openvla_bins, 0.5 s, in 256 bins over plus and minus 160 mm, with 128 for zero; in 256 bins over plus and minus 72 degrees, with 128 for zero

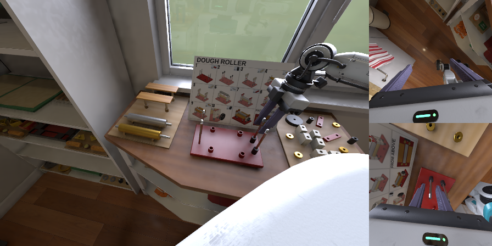R 291 13 537, -18 69 70, 0 71 -71, 36. L -439 211 212, 0 71 71, 80 -43 43, 128. Head -30 45. Camera 1363, 0 -71 -71

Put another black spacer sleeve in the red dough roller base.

189 100 132 128 130 120 72 128 128 128 128 128 128 255 128 128
